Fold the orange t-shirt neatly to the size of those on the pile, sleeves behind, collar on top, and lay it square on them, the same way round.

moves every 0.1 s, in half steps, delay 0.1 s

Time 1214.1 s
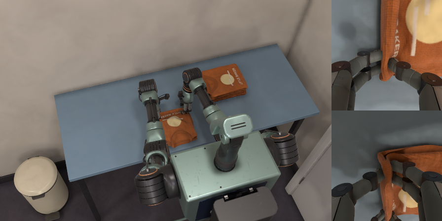C556 R522893519486598486526491404004t500491643i512512645m488512646e565841455 L491893511518598501526496403004t500509642i512487645m488488646e491843431

R500498497498508499500 L496498505502508501500t500483491
R498498499498510499500 L497498508503508502500
R500498497499512502500 L497498510504510501500i500516493
R500496497497514500500 L497496513504514501500t500482491
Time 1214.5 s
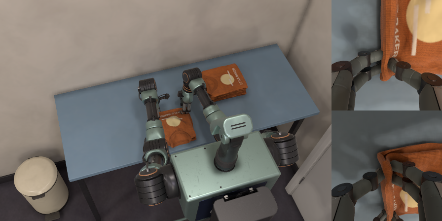C556 R522893519486598486519489402004t500491643i512512645m488512646e565841455 L490893512517599501520498402004t500509643i512488646m488488646e491842432

R498498499497514500500 L495496514503514502500
R497498500498514499500 L495498514503514502500
R497498498498514499500 L496498515505514504500
R497496498497514500500 L497496513505516504500
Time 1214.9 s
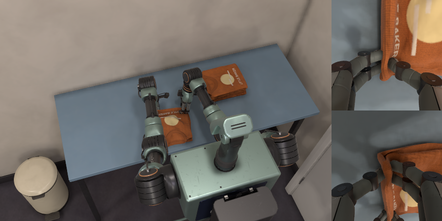C556 R522893519484598486509488401004t500491643i512512645m488512645e565841455 L489893516516599502510500400004t500509643i512488646m488488646e489839435

R498498496496514499500 L497496513505516504500
R500498497496516499500 L497498513503514502500
R497498498497516500500 L497498513505514504500
R497498498497514500500 L497496513506516502500
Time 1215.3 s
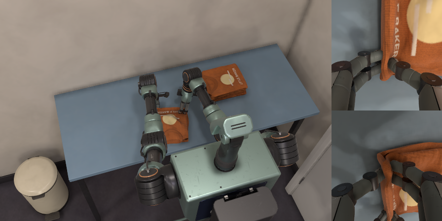C556 R521893519483597485498485401004t500491643i512512645m488512645e565841455 L488893519514599503499503400004t500509643i512488646m488488646e489835438

R498498496496514499500 L500496513506516502500
R497496498496514499500 L499496514505514504500
R497496498497514500500 L499498512505514504500
R497496498497516500500 L497496513505514504500m500517493
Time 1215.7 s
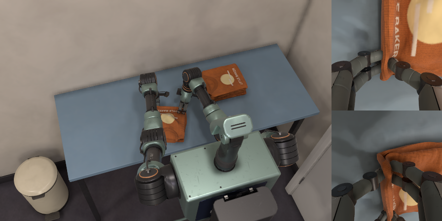C556 R520893519482597485488482402004t500491643i512511645m488512645e565841456 L487893522512599505488506401004t500509643i512488646m488488646e488832440

R495498496496516499500 L499498512505514504500
R495498496496514499500i500484493 L500496513505514504500
R497498498497514500500 L501498511505516504500m500518492
R497498498496514502500 L499496512508514503500
